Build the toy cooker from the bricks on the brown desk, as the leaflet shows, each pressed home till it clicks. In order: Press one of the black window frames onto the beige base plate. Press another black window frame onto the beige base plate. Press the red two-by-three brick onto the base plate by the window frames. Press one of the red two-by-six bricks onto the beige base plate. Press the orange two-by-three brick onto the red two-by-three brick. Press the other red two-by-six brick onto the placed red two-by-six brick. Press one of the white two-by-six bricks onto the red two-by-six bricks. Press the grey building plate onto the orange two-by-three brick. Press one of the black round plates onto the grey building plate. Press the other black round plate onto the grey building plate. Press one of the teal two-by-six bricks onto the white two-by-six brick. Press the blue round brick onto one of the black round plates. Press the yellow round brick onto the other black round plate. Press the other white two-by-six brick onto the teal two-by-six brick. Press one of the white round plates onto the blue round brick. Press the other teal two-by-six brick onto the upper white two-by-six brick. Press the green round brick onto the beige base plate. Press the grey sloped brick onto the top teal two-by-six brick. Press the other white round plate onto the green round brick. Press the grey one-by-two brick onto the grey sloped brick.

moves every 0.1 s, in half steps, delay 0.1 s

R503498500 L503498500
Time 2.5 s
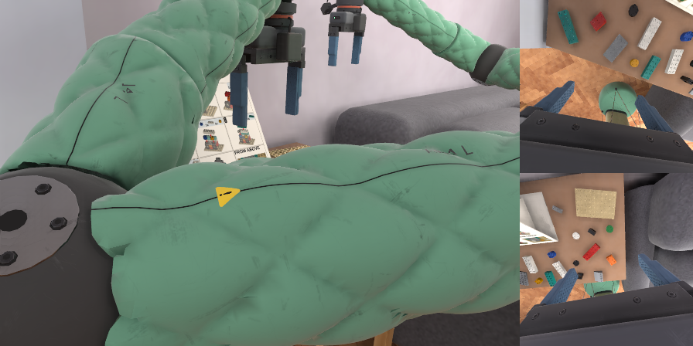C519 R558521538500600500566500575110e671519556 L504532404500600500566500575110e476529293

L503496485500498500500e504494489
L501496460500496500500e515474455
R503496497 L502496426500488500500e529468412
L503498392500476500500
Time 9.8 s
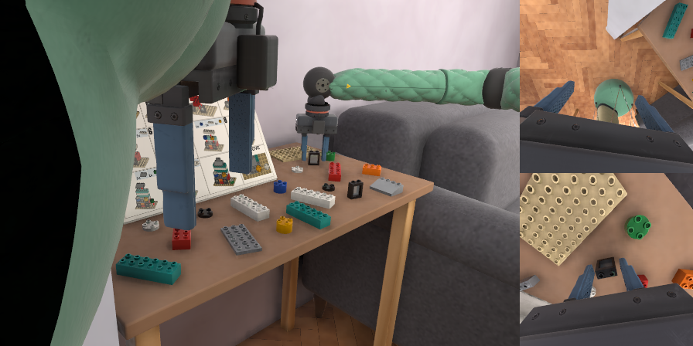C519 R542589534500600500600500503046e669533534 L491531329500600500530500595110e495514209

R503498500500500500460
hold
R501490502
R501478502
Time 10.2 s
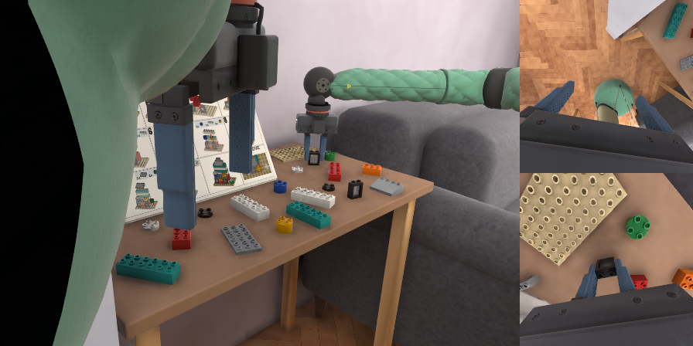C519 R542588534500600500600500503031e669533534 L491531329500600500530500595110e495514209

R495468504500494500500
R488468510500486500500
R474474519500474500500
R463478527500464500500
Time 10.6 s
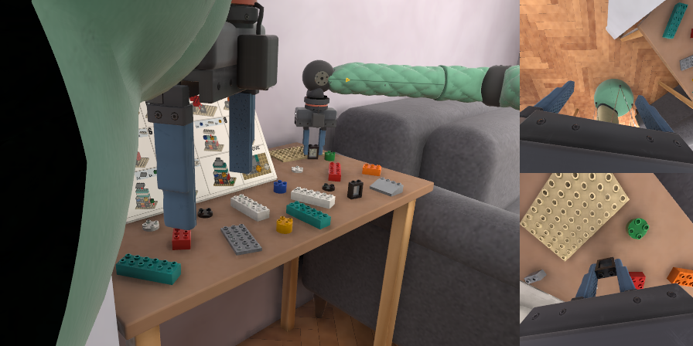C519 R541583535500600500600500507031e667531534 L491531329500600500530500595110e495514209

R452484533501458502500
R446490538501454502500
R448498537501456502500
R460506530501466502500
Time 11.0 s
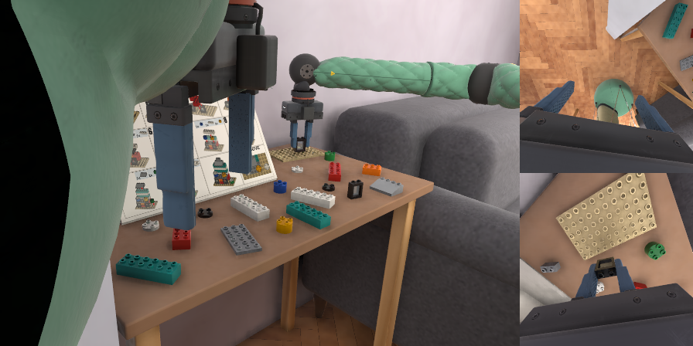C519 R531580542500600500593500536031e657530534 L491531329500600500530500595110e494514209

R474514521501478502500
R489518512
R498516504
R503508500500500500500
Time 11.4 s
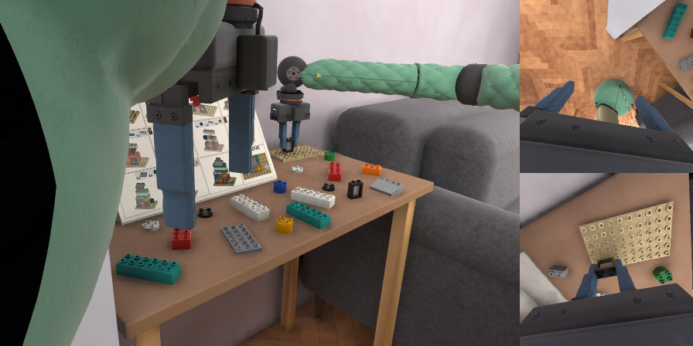C519 R524583547499600500586501552031e651531533 L491531329500600500530500595110e494514209

R502500499
hold
hold
hold
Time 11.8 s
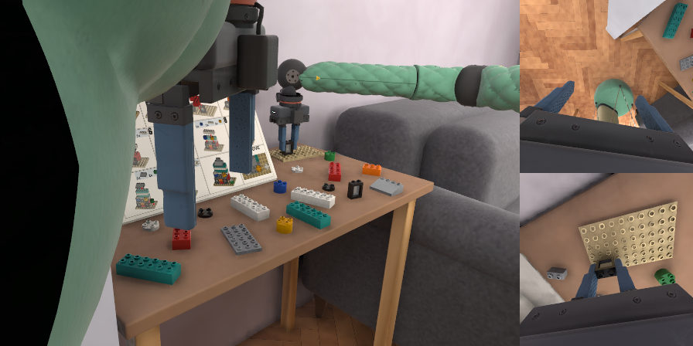C519 R524585546500600500586500552031e650532533 L491531329500600500530500595110e495514208

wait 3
R504500499500498500500
R503504497
R503504497
R503502500
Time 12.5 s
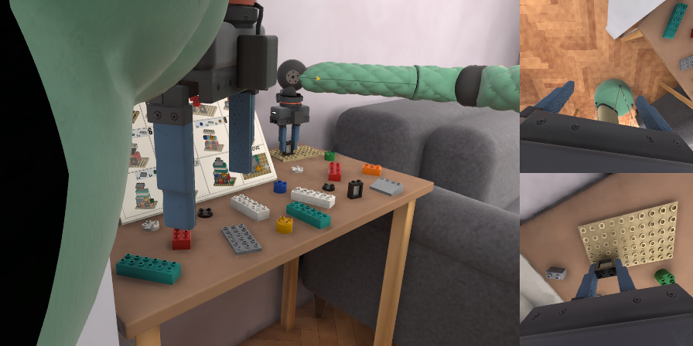C519 R524585546500600500585500552031e650532533 L491531329500600500530500595110e495514209

R503500500
hold
hold
R500498500
R501498502
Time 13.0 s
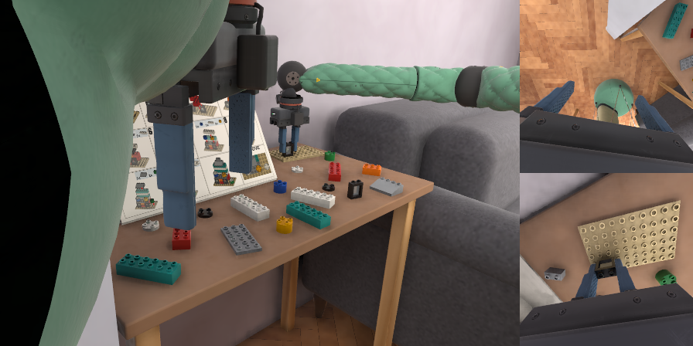C519 R524586546500600500585500552031e650532533 L491531329500600500530500595110e495514209

hold
hold
R504500499
R504504499
R503508500
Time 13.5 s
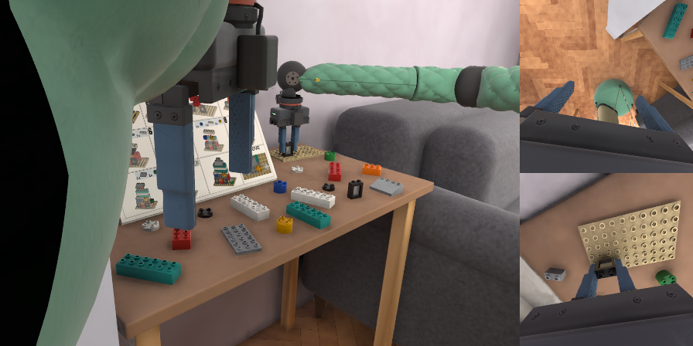C519 R524586546500600500585500552031e650532533 L491531329500600500530500595110e495514209

R503510500
R503510500
hold
hold
R503502500
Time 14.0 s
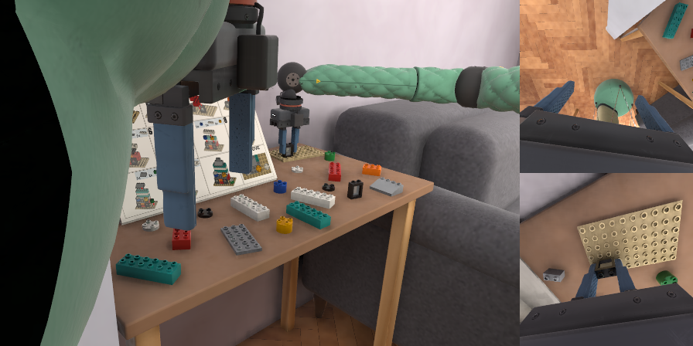C519 R524587546500600500585500552031e650533533 L491531329500600500530500595110e494514209

R503498500500500500514
R503498500500500500508
hold
hold
hold
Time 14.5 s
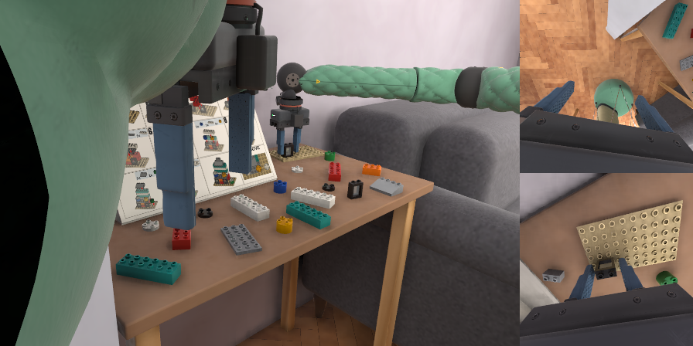C519 R524587546500600500585500552039e650533533 L491531329501600500530500595110e494514209

hold
R503496500
hold
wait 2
R502476499500500500507
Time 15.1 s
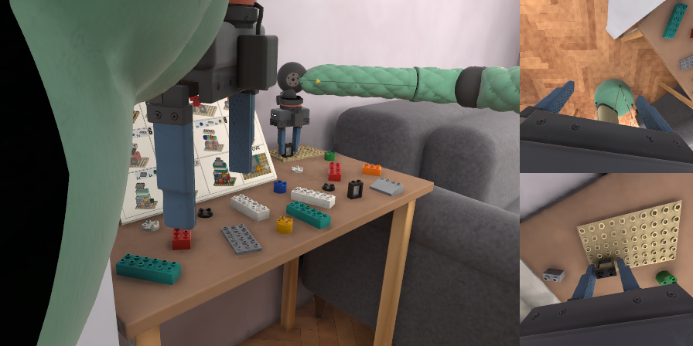C519 R524587546500600500585500552039e651533533 L491531329500600500530500595110e495514209

R503456497e490482500
R507442492e496476501
R512446480e498480501
R527456450e520488502
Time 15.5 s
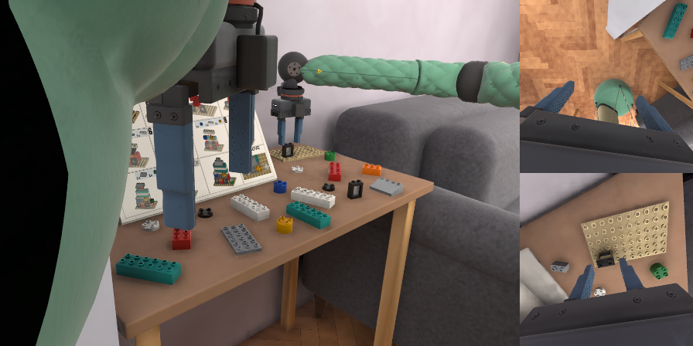C519 R525578545500600500585500552046e651529533 L491531329500600500530500595110e495514209

R541470420500502500500e531496503
R552484399500504500500e541502503
R556492388500504500500e538506503 Le489508509
R560494380498504501500e537506501
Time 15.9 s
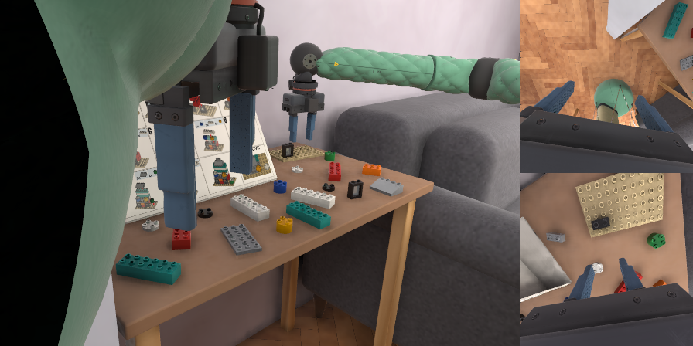C519 R533573528499600501586500551046e658527534 L491531329500600500530500595110e495514208

R560498380497504500500e528506500
R558496378497504500500
R560496380499506498500
R558496381
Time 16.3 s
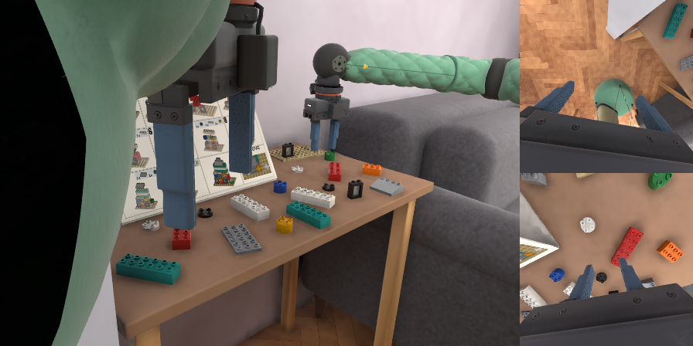C519 R545572503499600501588501548046e667527534 L491531329500600500530500595110e495514208

R556496385499504498500
R554502392e500504500
R549510404497502500500e497502500
R532520438497502500500e497510500
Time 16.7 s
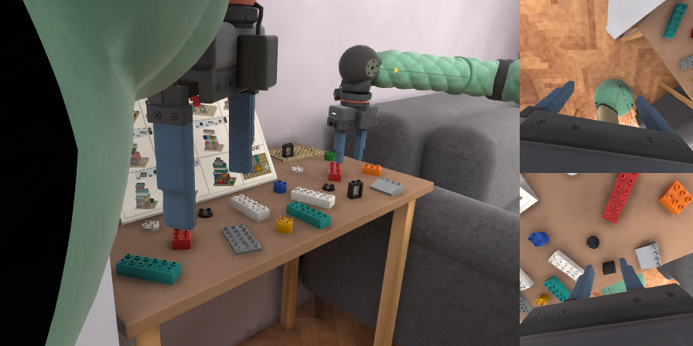C519 R556572480499600501589500546046e669528534 L491531329500600500530500595110e494514209

R516528469
R507520489
hold
hold
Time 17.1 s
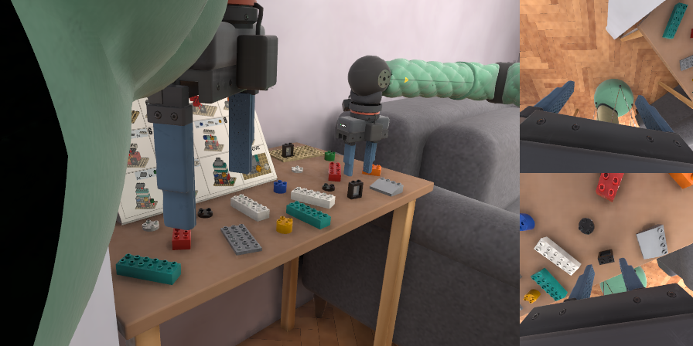C519 R559577474500600500589500545046e669530534 L491531329500600500530500595110e494514209

hold
R502522499
R502546499
R504554499
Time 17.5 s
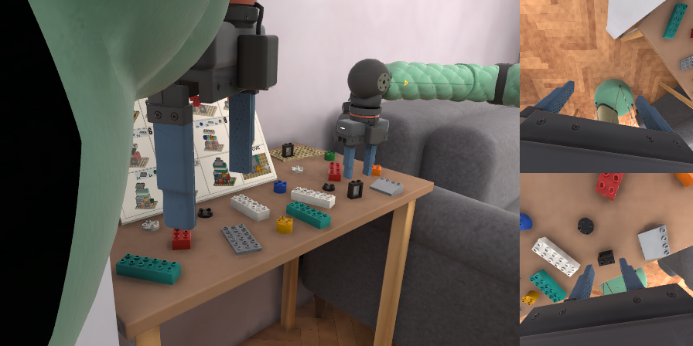C519 R559580474500600500589500545046e669530534 L491531329500600500530500595110e494514209

R503548500
R502528499
R502508499
hold
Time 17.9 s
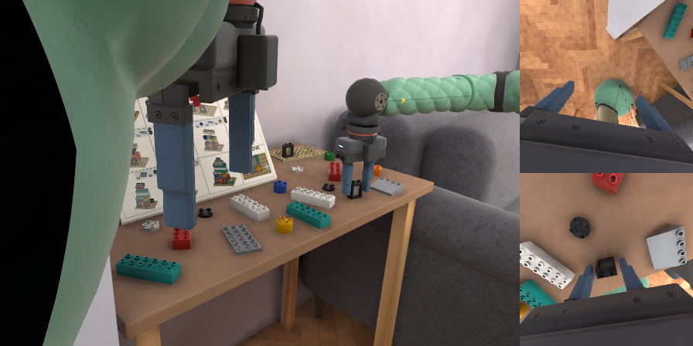C519 R559589474500600500589500545046e670535534 L491531329500600500530500595110e494514209

hold
R503498500500500500460
R503498500500500500460
R503498500500500500460
R503498500500500500490
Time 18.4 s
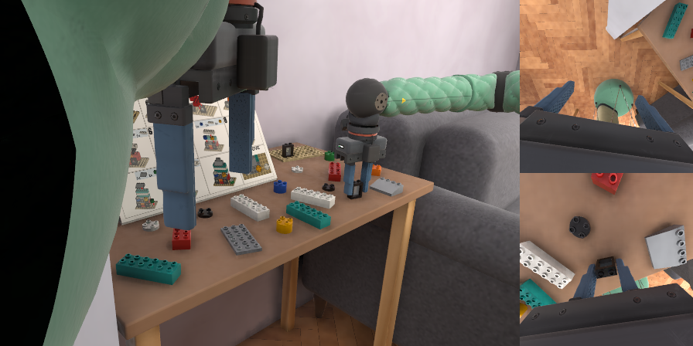C519 R559589473500600500589500545031e670535534 L491531329500600500530500595110e494514209

R503494500500500500490
R501480502500500500490
R499466508
R494462531
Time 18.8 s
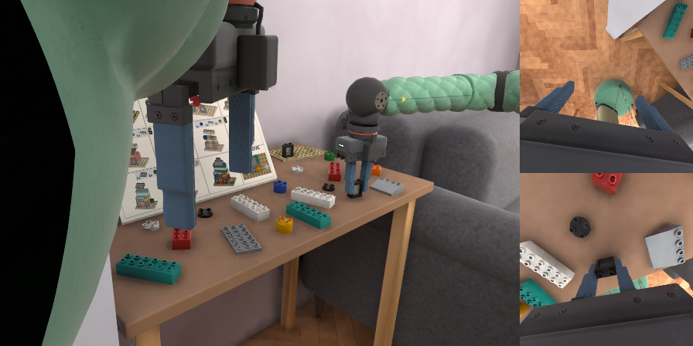C519 R559587474500600500589500545031e670535534 L491531329500600500530500595110e494514209

R489466553
R483474581500498500500e511484501
R475480605e508484501
R471490616501496502500e506490501
